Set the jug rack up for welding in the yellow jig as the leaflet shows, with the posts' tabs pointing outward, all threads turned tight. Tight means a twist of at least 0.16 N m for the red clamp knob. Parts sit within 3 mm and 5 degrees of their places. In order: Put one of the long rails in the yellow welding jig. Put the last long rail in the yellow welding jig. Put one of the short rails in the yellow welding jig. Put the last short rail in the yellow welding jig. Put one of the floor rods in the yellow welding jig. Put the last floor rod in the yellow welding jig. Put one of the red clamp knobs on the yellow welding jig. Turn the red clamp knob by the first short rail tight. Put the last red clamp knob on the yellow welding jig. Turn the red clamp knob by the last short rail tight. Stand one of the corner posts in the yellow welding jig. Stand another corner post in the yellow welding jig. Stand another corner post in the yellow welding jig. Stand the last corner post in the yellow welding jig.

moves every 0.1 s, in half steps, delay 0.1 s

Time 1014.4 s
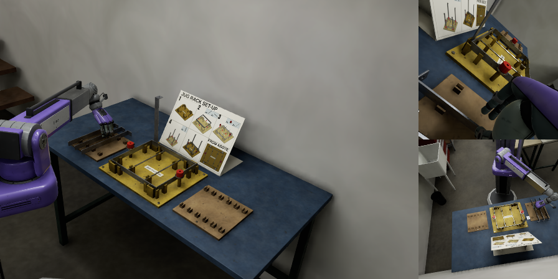C530 R394759694500600501577500436020t515530622i521565623m504565623r487565620l472570608e368704684

R502518496
R503538495t500501500i500498500m500499500r500498500l501504500
R503548495498500499500t500505500i500495499m500495500r500494500l501501500
R502546496
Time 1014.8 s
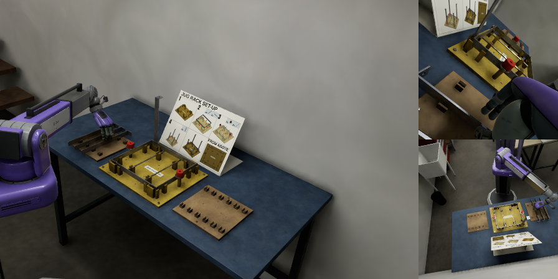C530 R394764694500600500577500436019t515530622i521564623m504565623r487564620l472572608e368707683

R501528498500500500500i500496499m500495500r500494500
Rt500504500i500499500m500495500r500497500l500499500
hold
Rt500503500m500498500l500504500
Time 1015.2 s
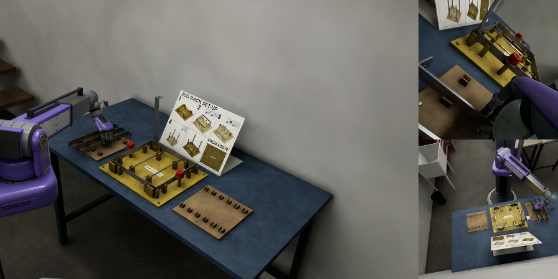C530 R394769694500600500577500436009t515535622i521560622m504558623r487558620l473571608e368713684

Ri500499500
Rt500503500i500496499m500498500r500498500
Rt499504500i500496499m500495500r500495500
Ri500496499r500494500
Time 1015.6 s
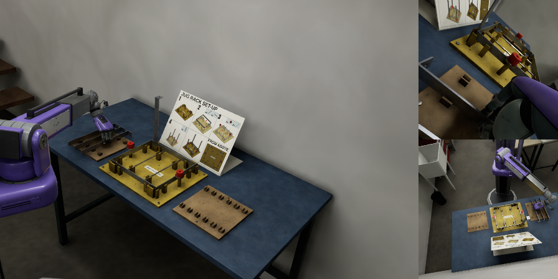C530 R394769694500600500577500436004t516538622i521558622m504556623r487557620l473574608e368713684

Rt500499500m501500500
Rm500501500r500499499
Ri500498500
hold
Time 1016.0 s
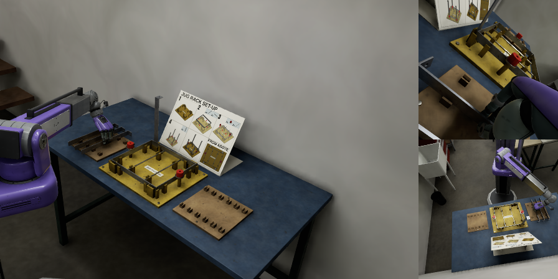C530 R394769694500600500577500436003t515537622i521555621m504555623r487554620l472575608e368713684

Ri500497499
Rt500504499i499500500m500498499
Rt501509497i500498500m500497499
Rt501514495i500496499m500496498r500499500
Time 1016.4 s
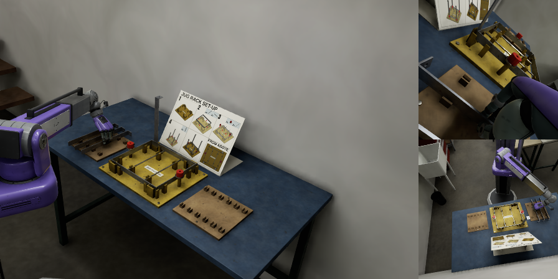C530 R394769694500600500577500436001t515538622i521554621m504554623r487554619l472575608e368713684

Rt501512495i500494498
Rm501495498r501497499
Ri499494498
Rt501511496
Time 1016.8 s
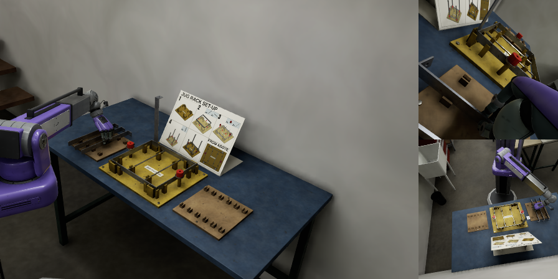C530 R394769694500600500577500436000t515540621i521554621m504554623r488554619l472575608e368713684

hold
hold
R501468498
R502436496502498501500
R516416490510492502500
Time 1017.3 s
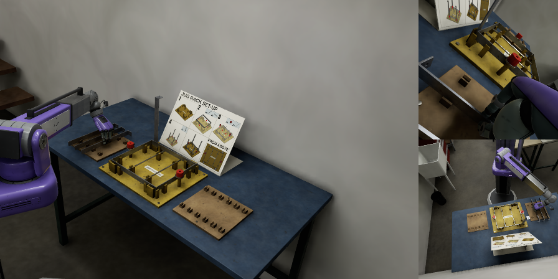C530 R394767694500600500577500436000t515539622i520553621m504553623r488553619l472575608e368712684

R531414481520484505500
R546424473525476507500
R554436470530472507500
R558444470531472505500
